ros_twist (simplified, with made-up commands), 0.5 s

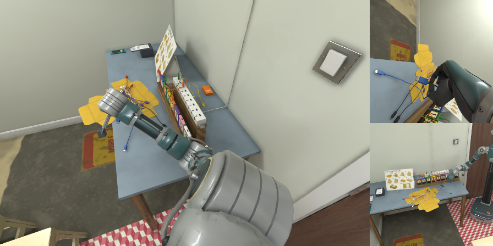R 568 -431 1007, 4 -55 -83, 100 4 2, 0, tips 16 37 106, 19 51 108, 7 43 69, -10 41 61, -22 40 56. Base. Head -64 47. Camera 87 -77 1515, 29 -61 -73, -90 -43 0

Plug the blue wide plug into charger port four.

twist: {linear: {x: 0.003, y: -0.017, z: 0.236}, angular: {x: -0.85, y: 0.04, z: -0.47}}
gripper: {position: 0.000}
thumb: {thumb_x: 0.000, thumb_y: 0.006, thumb_z: -0.004}
index: {index_x: 0.001, index_y: -0.004, index_z: -0.004}
middle: {middle_x: 0.000, middle_y: 0.000, middle_z: -0.003}
ring: {ring_x: 0.000, ring_y: 0.000, ring_z: 0.000}
little: {little_x: 0.001, little_y: 0.002, little_z: -0.004}
cmd_vel: {linear: {x: 0.000, y: 0.000}, angular: {z: 0.000}}
head: {pan: 0.00, tilt: 0.00}
